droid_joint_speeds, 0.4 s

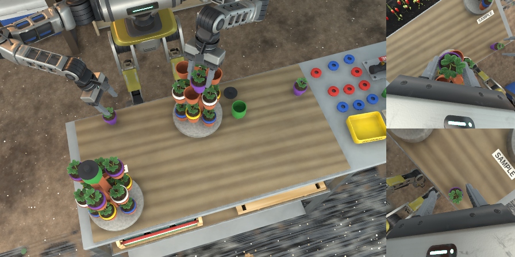R joints 112 73 -108 130 -82 67 -4, 366 -207 151, 19 32 -93, 87 -50 1, 72. L joints 108 29 -69 80 -82 102 11, 500 103 368, 24 -24 -94, -71 -71 0, 53. Torso joints 365. Base. Camera 1114 -66 1325, -43 10 -90, 27 96 -3

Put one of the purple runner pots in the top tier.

[-0.19, 0.17, -0.11, 0.00, -0.18, -0.10, -0.17, 0.35, -0.08, -0.02, -0.03, 0.20, -0.03, -0.10, 0.17, 0.56, 0.000, 0.000, 0.000, 0.000]
